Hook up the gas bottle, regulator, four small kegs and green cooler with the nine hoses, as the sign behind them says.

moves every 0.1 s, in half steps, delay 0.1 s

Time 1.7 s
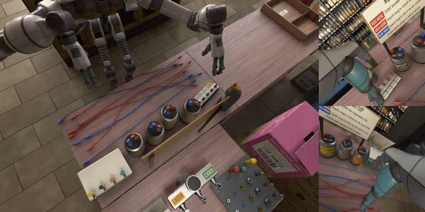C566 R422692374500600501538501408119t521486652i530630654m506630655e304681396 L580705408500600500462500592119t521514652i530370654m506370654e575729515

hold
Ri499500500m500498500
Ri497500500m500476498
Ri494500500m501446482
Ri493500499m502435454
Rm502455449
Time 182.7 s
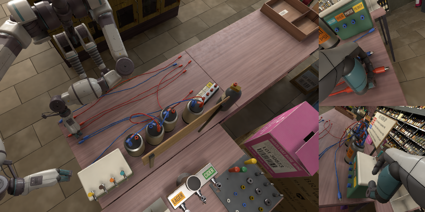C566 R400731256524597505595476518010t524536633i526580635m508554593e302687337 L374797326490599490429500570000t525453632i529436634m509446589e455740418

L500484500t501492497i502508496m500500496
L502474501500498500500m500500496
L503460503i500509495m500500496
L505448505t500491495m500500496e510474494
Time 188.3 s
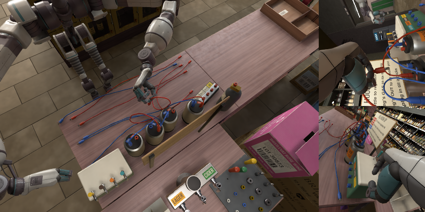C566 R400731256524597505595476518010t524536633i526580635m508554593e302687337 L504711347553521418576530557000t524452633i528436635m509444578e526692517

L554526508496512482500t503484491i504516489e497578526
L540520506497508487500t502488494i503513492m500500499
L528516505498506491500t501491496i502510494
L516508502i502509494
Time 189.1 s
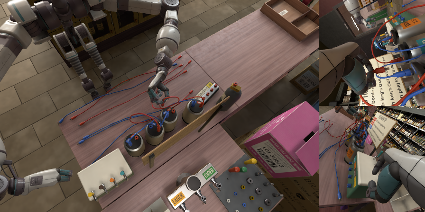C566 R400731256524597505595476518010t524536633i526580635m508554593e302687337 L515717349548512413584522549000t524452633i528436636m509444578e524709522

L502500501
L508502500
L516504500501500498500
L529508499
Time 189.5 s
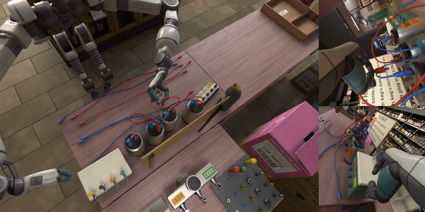C566 R400731256524597505595476518010t524536633i526580635m508554593e302687337 L516717349548512413584522549000t524452633i528436636m509444578e524710522

L542512499501500498500
L552518499501500498500
L554520500501500496500
L545520501
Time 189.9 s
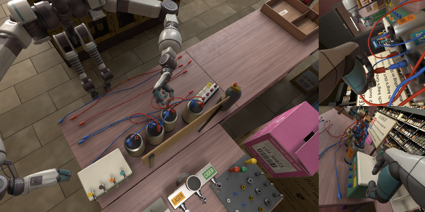C566 R400731256524597505595476518010t524536633i526580635m508554593e302687337 L525720349548512413585520549000t524452633i528436636m509444578e522722522

L531516502
L515514500
L506510500501498498500
hold
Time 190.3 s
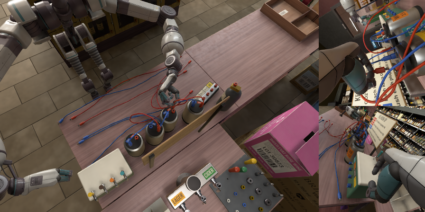C566 R400731256524597505595476518010t524536633i526580635m508554593e302687337 L531723349548512413585519549000t524452633i528436636m509444578e521728522

hold
L500500500500496500500
L500498500500492500500
L497496497499488502500i502510494
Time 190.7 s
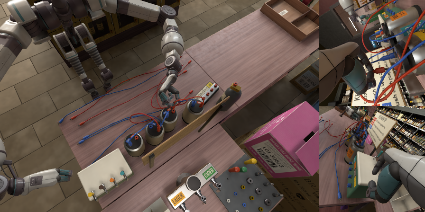C566 R400731256524597505595476518010t524536633i526580635m508554593e302687337 L531724349549512414584519551000t524452633i528436636m509444578e521726522

L496498499499486502500t501489494i502512492
L498498499499484502500t502487493i502514491
L501498502499482502500t502484491i502516489
L502498501499476502500t502482490i502517488e508422484
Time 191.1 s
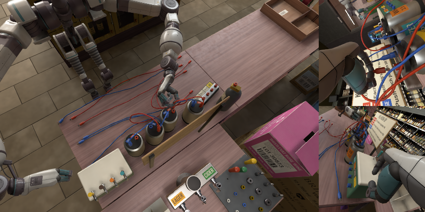C566 R400731256524597505595476518010t524536633i526580635m508554593e302687337 L531723349557512419579520558000t525452633i529437635m509444579e524711522

L502500501499474502500i503518487
L500502500502480501500
L500502500502488501500i503517488
L500498500500494500500
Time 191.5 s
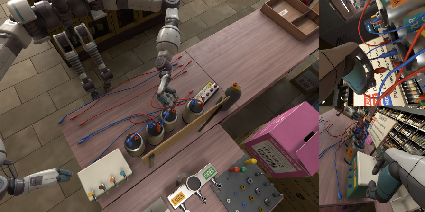C566 R400731256524597505595476518010t524536633i526580635m508554593e302687337 L532723349569512429568521570000t524452633i528437635m509444579e525699518

Lt502485492i503515490m500500499
Lt501489495i502511493
Lt501492496i502509495
hold
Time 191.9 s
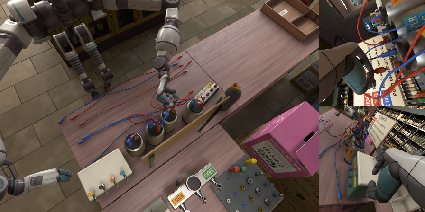C566 R400731256524597505595476518010t524536633i526580635m508554593e302687337 L532723349571512431566521572000t524452633i528436635m509444578e525698518

L501502498
L501504496m500500501
L504506493
L505508489
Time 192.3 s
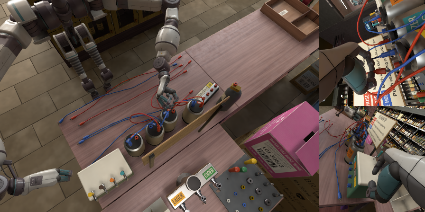C566 R400731256524597505595476518010t524536633i526580635m508554593e302687337 L532724349571512431566521572000t526453633i533437636m509444578e525698517

L503508488
L503508490
L502506492
hold
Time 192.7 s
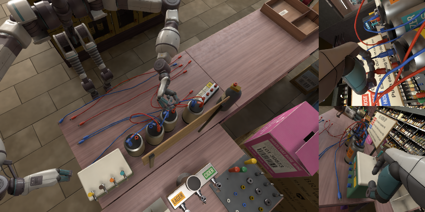C566 R400731256524597505595476518010t524536633i526580635m508554593e302687337 L533725347571512431566521572000t526453633i533437636m509444579e525699515

hold
hold
hold
hold
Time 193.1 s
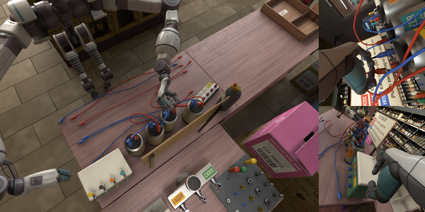C566 R400731256524597505595476518010t524536633i526580635m508554593e302687337 L533725346571512431566521572000t526453633i533437636m509444579e525700515

hold
hold
hold
hold
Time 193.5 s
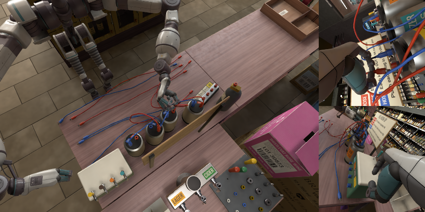C566 R400731256524597505595476518010t524536633i526580635m508554593e302687337 L533725346571512431566521572000t526453633i533437636m509444579e525700515

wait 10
L499502498
L497506497
L495508497
L497508497
